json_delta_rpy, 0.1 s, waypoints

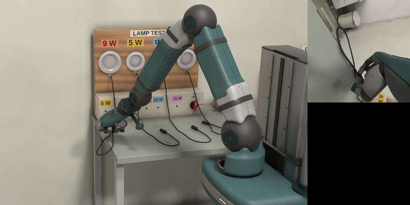R 315 -491 803, -25 -58 -77, 95 -31 -8, 1, tips 18 36 105, 18 58 108, 6 44 65. Base. Camera 704 1172 1444, -30 -91 -29, -95 30 2

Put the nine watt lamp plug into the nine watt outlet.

{"arm": {"position": {"x": -22.2, "y": -40.1, "z": 37.5}, "rotation": {"roll": 4.3, "pitch": 9.2, "yaw": 3.4}, "grip": 0.00, "thumb": {"thumb_x": 3.0, "thumb_y": 21.1, "thumb_z": -13.4}, "index": {"index_x": 5.3, "index_y": -20.4, "index_z": -14.7}, "middle": {"middle_x": 0.0, "middle_y": 1.0, "middle_z": -2.0}}}
